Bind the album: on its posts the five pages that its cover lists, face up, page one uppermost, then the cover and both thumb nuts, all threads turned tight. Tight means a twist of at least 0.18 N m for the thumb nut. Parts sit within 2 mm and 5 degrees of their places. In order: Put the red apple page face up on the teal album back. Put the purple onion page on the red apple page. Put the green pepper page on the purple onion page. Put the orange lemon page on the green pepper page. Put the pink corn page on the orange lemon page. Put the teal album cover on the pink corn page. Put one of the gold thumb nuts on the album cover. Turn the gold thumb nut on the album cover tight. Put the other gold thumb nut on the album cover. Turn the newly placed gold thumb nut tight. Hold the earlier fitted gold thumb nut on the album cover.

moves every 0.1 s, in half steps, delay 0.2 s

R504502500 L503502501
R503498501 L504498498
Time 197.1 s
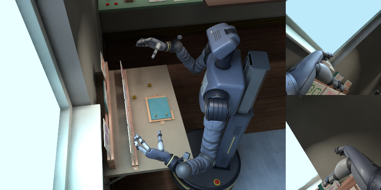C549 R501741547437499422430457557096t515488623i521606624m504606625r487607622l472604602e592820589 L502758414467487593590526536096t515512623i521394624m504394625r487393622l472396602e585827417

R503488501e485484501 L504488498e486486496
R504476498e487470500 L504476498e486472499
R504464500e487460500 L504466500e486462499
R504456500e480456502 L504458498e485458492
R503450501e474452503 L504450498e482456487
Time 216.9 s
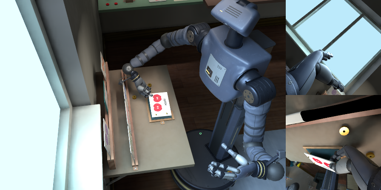C549 R507812521577506437501599510000t515540624i523554625m506553625r490543556l478542551e539758591 L565717365420487558554526580096t515512623i521394624m504394625r487393622l472396602e632786415

R504504498512504505500t500504499i500498499m500499499
R504504500513506507500t500499500i500501500m500501500
R506504503516514509500t500498500i500503500m500502500
R508504502520520512500t500497500i500504500m500503500
R508504502522524515500t500496500i500504500m500504500
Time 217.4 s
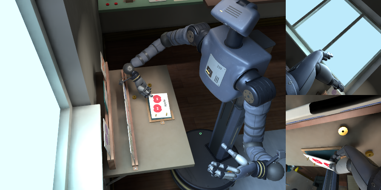C549 R507813521575513435498598518000t515539625i524554625m507554625r490543556l478542551e539756592 L565717365420487558554526580096t515512623i521394624m504394625r487393622l472396602e632786415

R508502502523524517500t500493500i500507500m500507500r500498504l500498504
R508502502523524517500m500506500r500499503l500499503
R508504502522526515500r500498507l501498506
R508504502522526515500r500499504l500500503
R510504501522524515500r500500504l500500503
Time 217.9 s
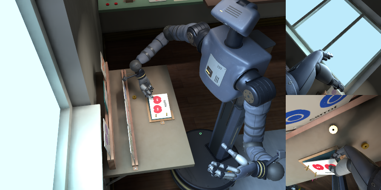C549 R508815520557537427491591540015t514532625i524562625m507562625r490542558l478541553e544749600 L565717365420487558554526580096t515512623i521394624m504394625r487393622l472396602e632786415

R510504501522524515500r500500502l500500502e490502494
R508504502522524515500r500500502
R503504510517518511500
R501504518510510506500r500500502l501500501
R498506526505506504500r500499501
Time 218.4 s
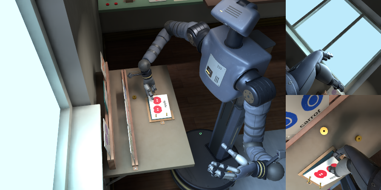C549 R509817520533560427490579560018t515531625i524563625m507564625r490541564l478540558e545744604 L565717365420487558554526580096t515512623i521394624m504394625r487393622l472396602e632786415

R495506532501502502500r500499501
R494502535l500499501
R493494533
R494466526499498503500
R491434516499494507500
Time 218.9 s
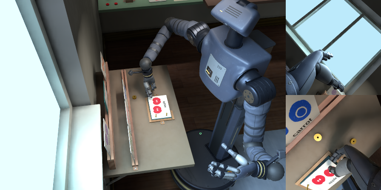C549 R507818526527564428491576564018t515531625i524563625m507563625r490540566l479540559e545739606 L565717365420487558554526580096t515512623i521394624m504394625r487393622l472396602e632786414

R484416495501486515500
R475414470499478523500
R468416458496474527500
R464420454495474525500
R461428449495474525500
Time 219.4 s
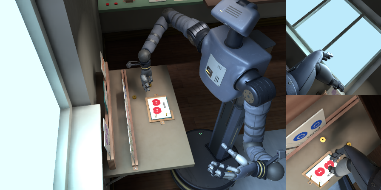C549 R502800525528566431476575562018t515531625i524563625m507563625r490540566l479539560e540725609 L566717365420487558554526580096t515512623i521394624m504394625r487393622l472396602e632786415

R460436442495474525500
R457444437496474527500
R454450432496474527500
R450456429495474525500
R448462426494474526500
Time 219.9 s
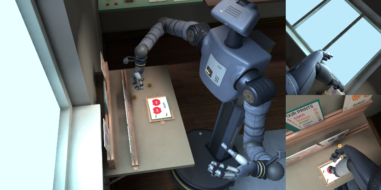C549 R490781509528571436444567549018t515531625i524563625m507563625r490540566l479539560e533738600 L565717365420487558554526580096t515512623i521394624m504394625r487393622l472396602e632786414

R446470422495474528500
R444476421496474527500
R443478420496474527500
R442482418496476527500
R441484416495476528500
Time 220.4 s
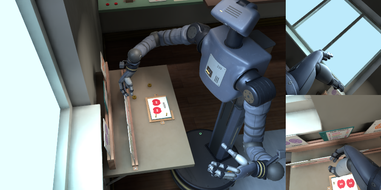C549 R475772488527576441419551529018t515531625i524563625m507563625r490540566l479539560e519749580 L565717365420487558554526580096t515512623i521394624m504394625r487393622l472396602e633786414

R441484416495474528500
R442484418495474525500
R443484420495476525500
R446486425495478525500
R453488434495480523500
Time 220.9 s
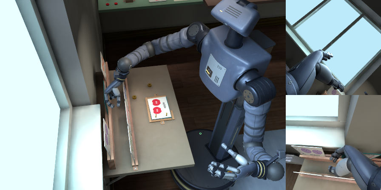C549 R457767464522580445405530505018t515531625i524563625m507563625r490540566l479539560e508751559 L565717365420487558554526580096t515512623i521394624m504394625r487393622l472396602e633786415

R466492455495486516500e480482442
R479496475497492511500
R491498491
hold
hold
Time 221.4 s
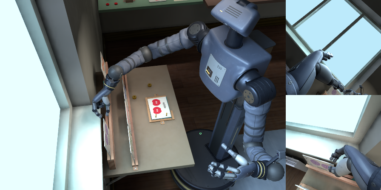C549 R446764448517583446402513487018t515531625i524563625m507563625r490540566l479539560e503747546 L565717365420487558554526580096t515512623i521394624m504394625r487393622l472396602e632786415

hold
R501500502503500501500
R501500502507500501500
R504506498513498502500
R505516493515498503500
